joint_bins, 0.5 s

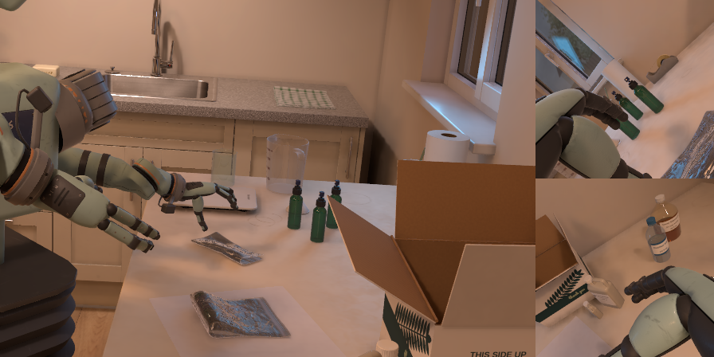R joints 71 59 -42 104 -102 65 -113, 494 -51 375, -24 86 -44, 94 9 -34, 81, tips 13 -10 103, 18 89 104, 3 90 105. L joints -63 6 40 129 -6 -33 77, 10 611 81, 19 50 -84, -30 -79 -54, 71, tips 13 3 105, 18 -80 105, 3 -81 105. Torso joints 314. Camera 1213 -625 717, -62 72 -30, 74 67 8

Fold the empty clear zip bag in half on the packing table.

127 128 128 128 128 127 128 255 128 128 128 128 128 128 128 128 128 159 153 121 164 157 51 129 223 128 128 128 128 128 128 128 128 128 130
